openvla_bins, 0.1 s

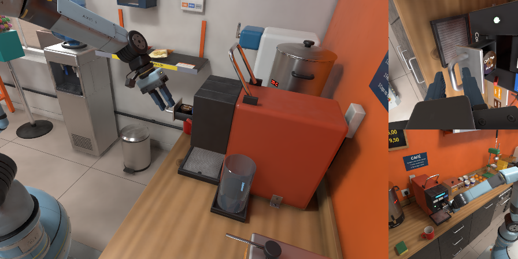R -98 -89 831, 48 81 34, 81 -27 -51, 30. Camera 1542, 7 -82 -57

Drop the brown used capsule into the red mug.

129 123 124 134 137 137 82
